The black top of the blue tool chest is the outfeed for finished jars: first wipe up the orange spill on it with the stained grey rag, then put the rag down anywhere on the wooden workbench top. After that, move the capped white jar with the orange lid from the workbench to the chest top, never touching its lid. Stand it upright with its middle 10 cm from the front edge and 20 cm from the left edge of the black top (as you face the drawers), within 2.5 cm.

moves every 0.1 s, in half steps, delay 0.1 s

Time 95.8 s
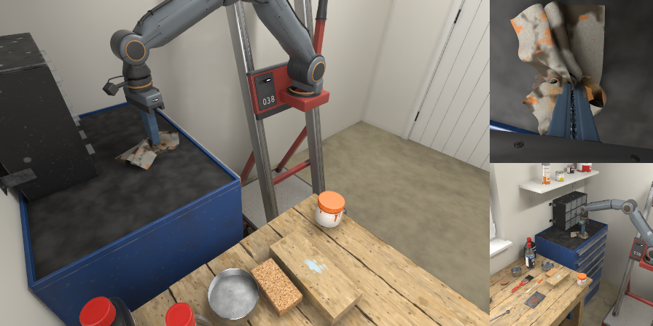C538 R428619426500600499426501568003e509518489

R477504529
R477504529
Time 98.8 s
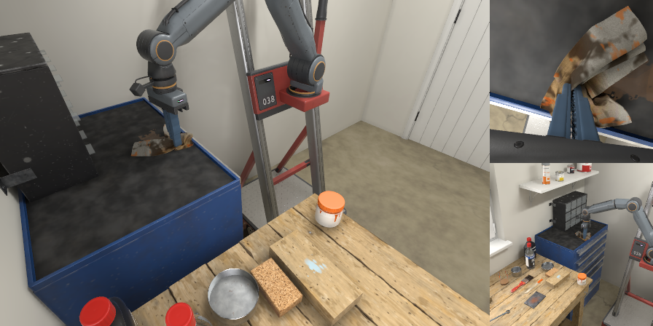C538 R448618422500600500427499568003e520511490

R528504459
R531504449
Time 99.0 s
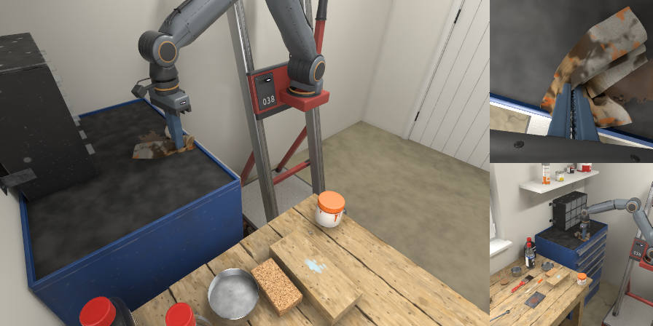C538 R450618418500600500427500568003e520511488

R536504440
R538504436
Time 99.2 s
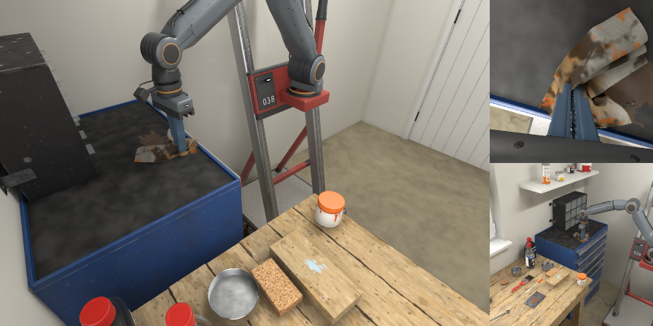C538 R453618413500600500427499568003e521512486

R532504444
R524504457
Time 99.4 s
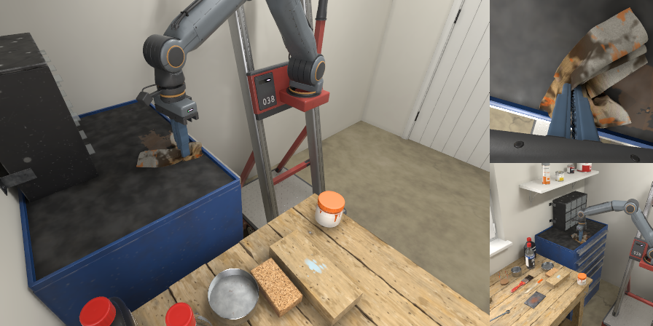C538 R456619407499600501427499568003e522513483

R514504476
hold
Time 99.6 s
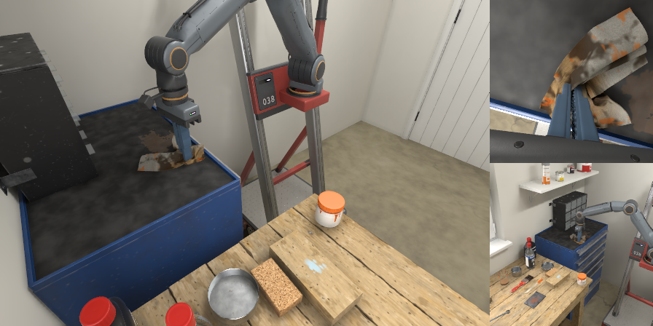C538 R458619404499600500427499568003e522514482

hold
hold
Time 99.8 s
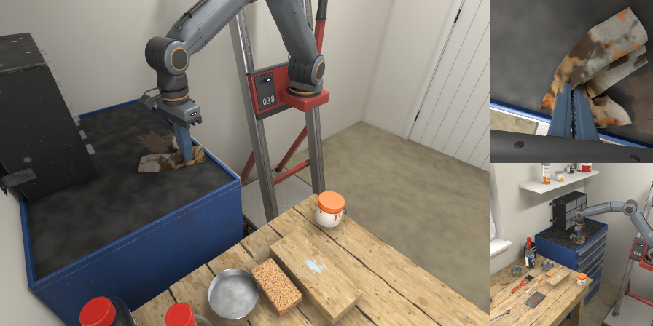C538 R458619404500600500427500568003e522514482

R504500498
R511486493500498500500
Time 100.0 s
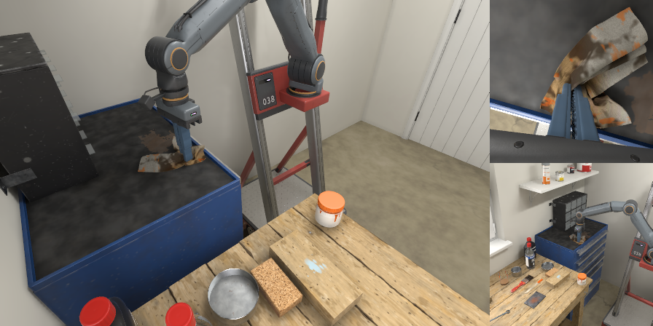C538 R458618404500600500427500568003e522514482

R519466488498494500500
R528438481496492500500
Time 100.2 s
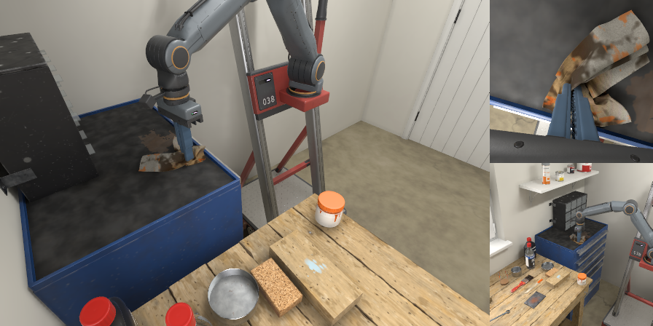C538 R460616403500600500425500566003e524513482

R538422476496490500500
R551414469496488500500
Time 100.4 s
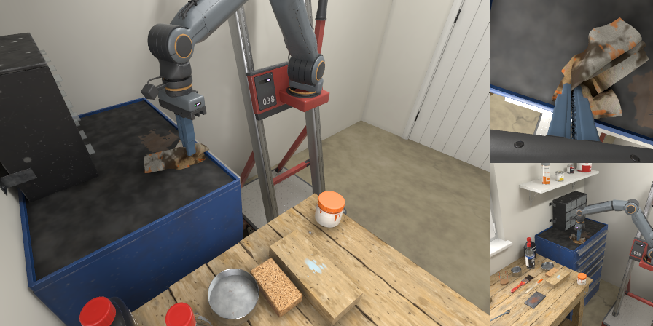C538 R464608400499600498423501564003e527511483

R560414462494486501500
R572422454494484501500
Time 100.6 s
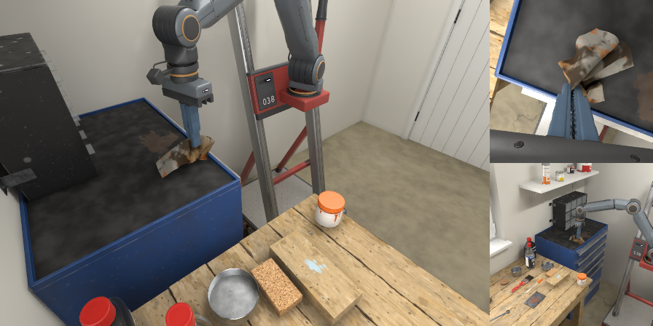C538 R470599396499600496420502560003e530509485

R579438451494484501500
R589458444494486501500
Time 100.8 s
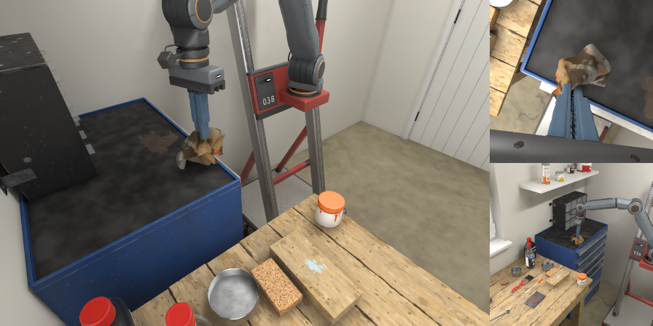C538 R478592391499600494417502555003e534507485

R594472442494486501500
R596490440496486500500
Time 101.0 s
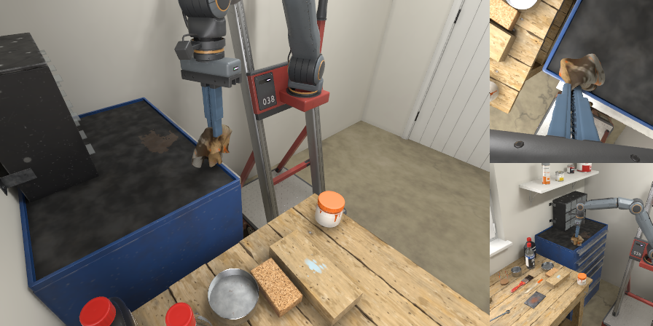C538 R487589385498600492414503551003e538507484

R596500440494486501500
R598506439494486501500
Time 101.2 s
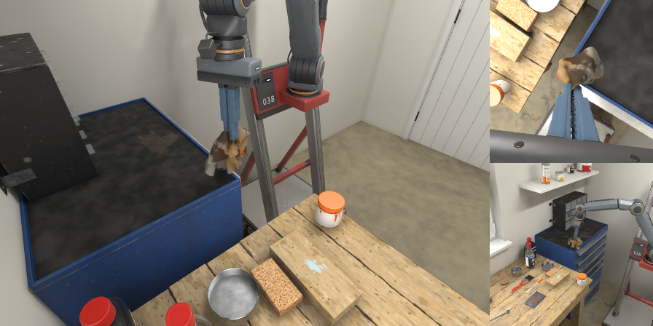C538 R497589379498600491412503547003e542507482

R600506439494486501500
R598508437494486501500
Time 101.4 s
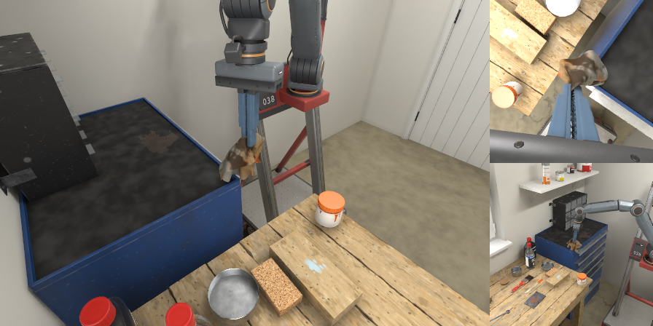C538 R508589373498599489409503542003e545507480

R596508440494486501500
R598506441494488501500
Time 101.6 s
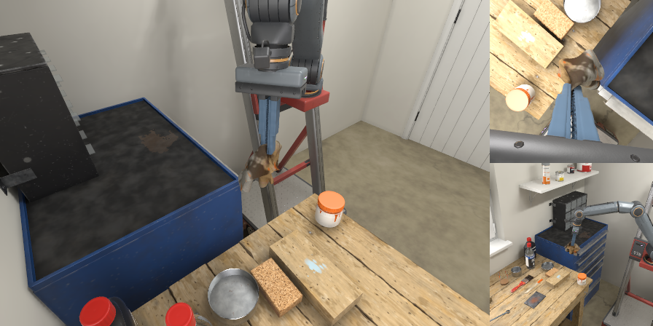C538 R518590366498599487407503538003e548508477

R598506439494488501500
R598508439494486501500
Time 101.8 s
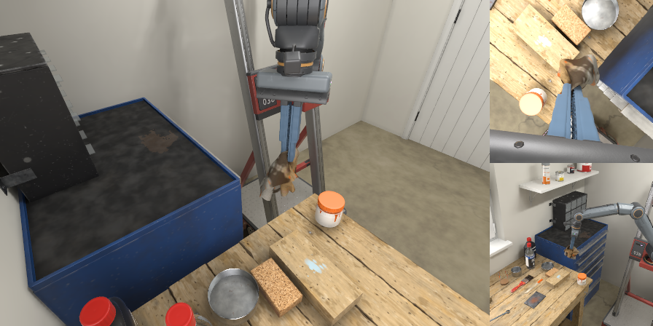C538 R528591360498599485406503534003e551510474

R596508440494486501500
R598510439494486501500
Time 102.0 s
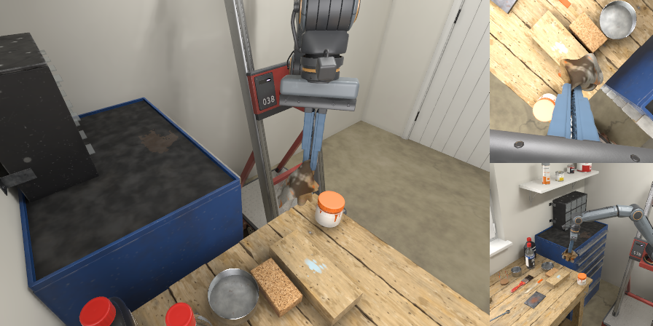C538 R538592354498599483404503529003e555512470

R598514439494486501500
R594526442494486501500
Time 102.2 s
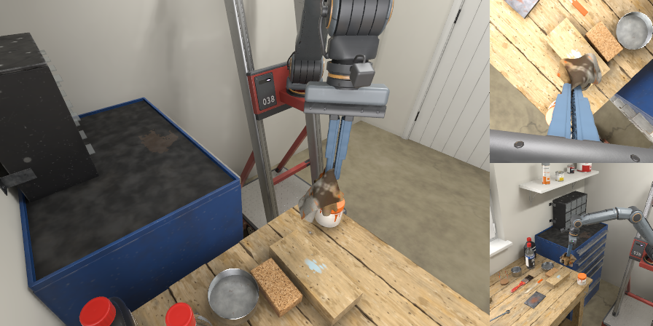C538 R548593347499598481403503524003e558515466

R591536444492486501500
R587552445492484501500
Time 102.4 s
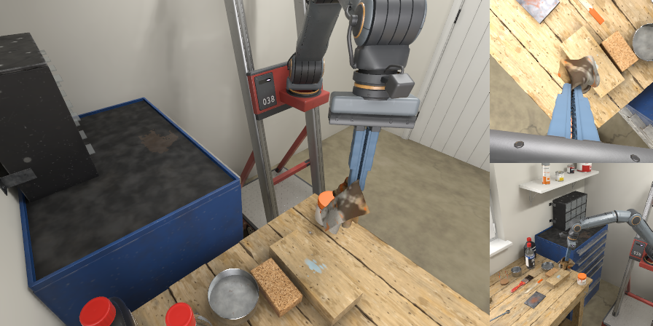C538 R558597341499598479402503519003e562518461

R581562451492482501500
R570578457494484501500
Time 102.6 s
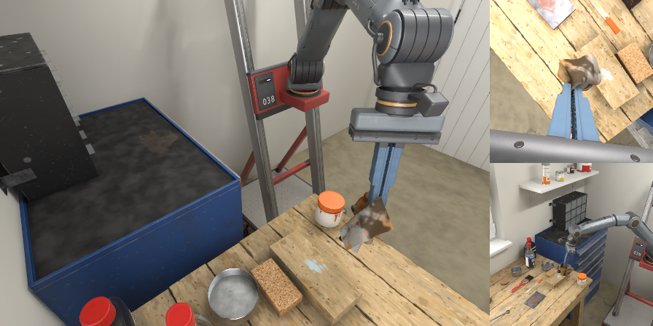C538 R566603336500597477401503513003e565522457

R560588462494484501500
R549600469494484501500
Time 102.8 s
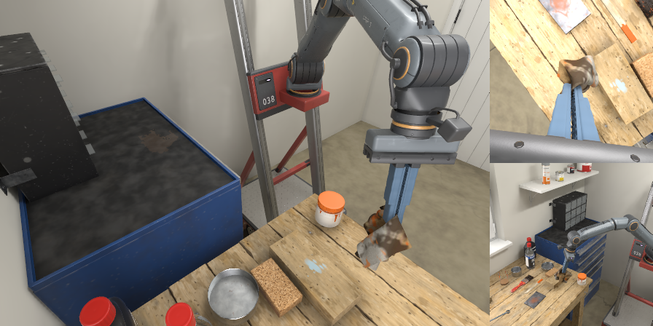C538 R573612332501597475400502507003e568526454

R538604476492486501500
R530606481492486501500
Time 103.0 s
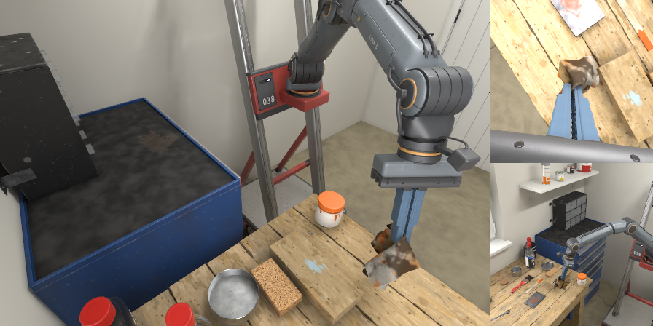C538 R577623329502596473400502502003e569530451

R524606483494486503500
R519596486494488503500
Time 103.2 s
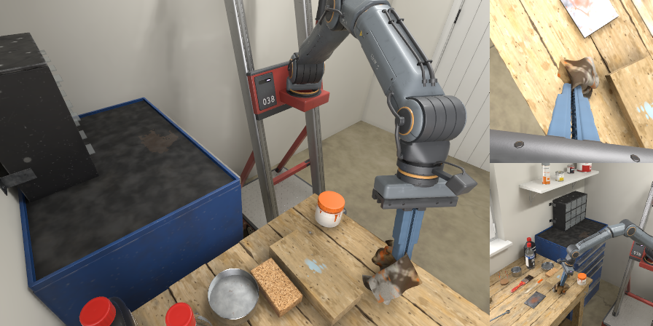C538 R580634327502596471400501497003e570533448

R517584490496490500500
R513558493496494500500
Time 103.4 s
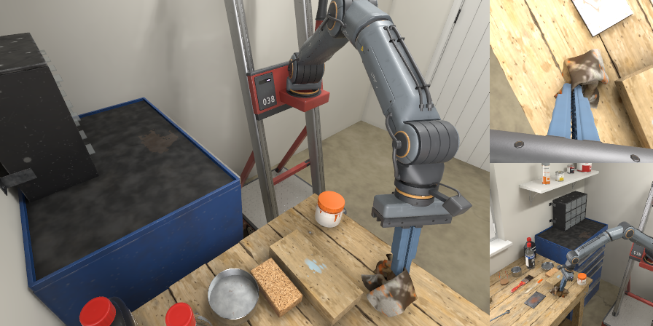C538 R581643326503595470400501493003e571537446

R510542495498496500500
R504520498
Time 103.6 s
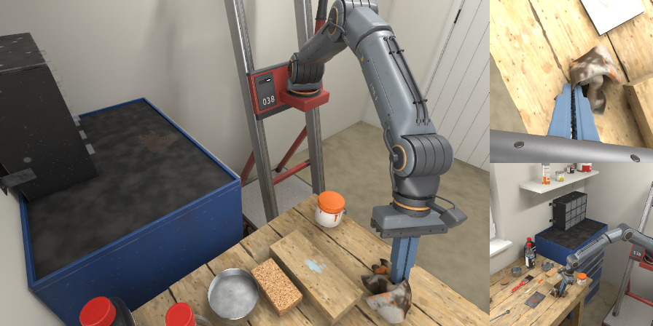C538 R582648326503595469400501492003e572539444

R500508498500498500500
R500500500
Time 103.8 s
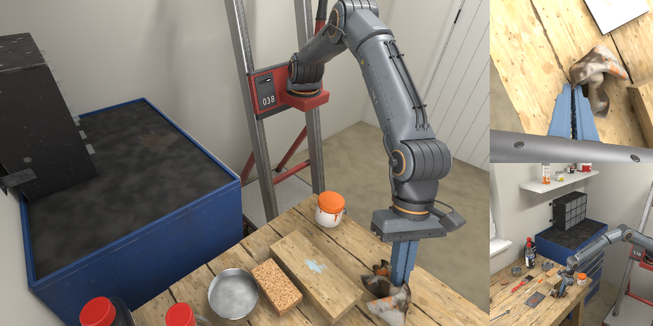C538 R583649325503595469400501491003e572539444

hold
R500500502500500500540
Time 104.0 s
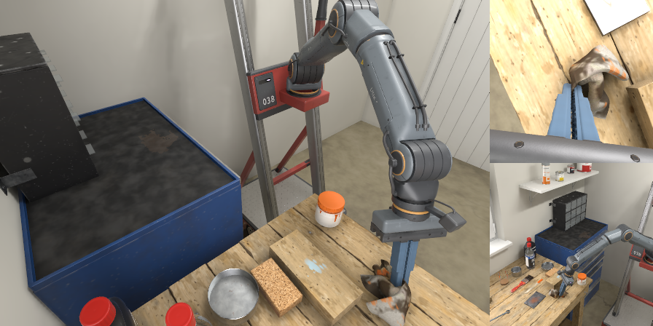C538 R583649325503595469400501491003e572539444

R500496502500500500540
R500494502500500500540
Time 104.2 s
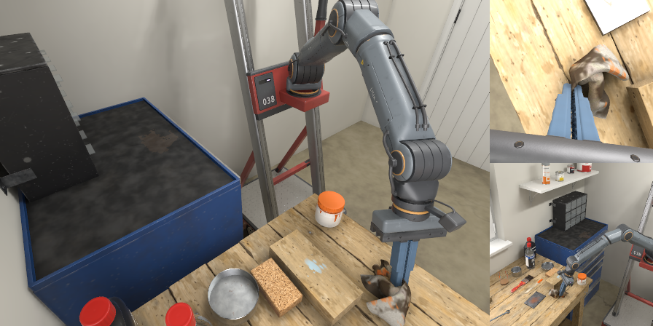C538 R583649326503595469400501491003e572539444

R500492502500500500540
R500494502500500500540
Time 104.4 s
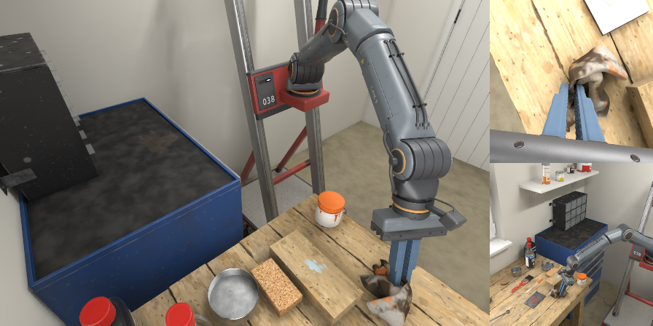C538 R583648326503595469400501491032e572539445

R500492502500500500540
R498490502500500500540
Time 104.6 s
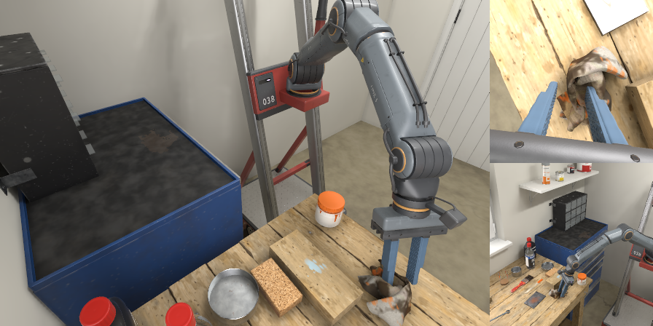C538 R583648326503595469400501491051e572538445

R499476508500500500540
R497458512498498502540
